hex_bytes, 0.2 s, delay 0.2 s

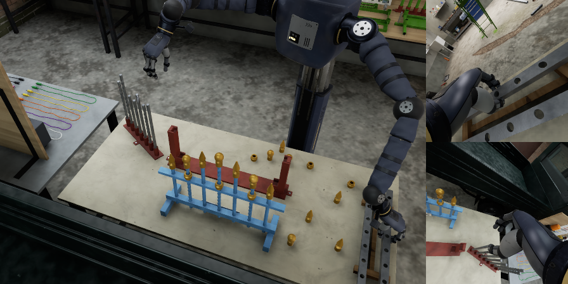R -207 759 1120, 0 100 0, -68 0 -73, 40, tips 15 20 125, 24 74 126, 6 74 125, -10 40 66, -21 39 59. L 635 1213 690, 0 100 0, -93 0 37, 20, tips 15 -30 124, 23 -64 126, 7 -65 125, -10 -40 60, -21 -40 54. Base. Camera 1252, -1 71 70, 100 1 0

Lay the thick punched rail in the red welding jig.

80080080080080080094E8008008008008008008008008008008008008008008007EA8376097FF7F783CF1F8008008008008008008008008008008008008007FE7F4800800800
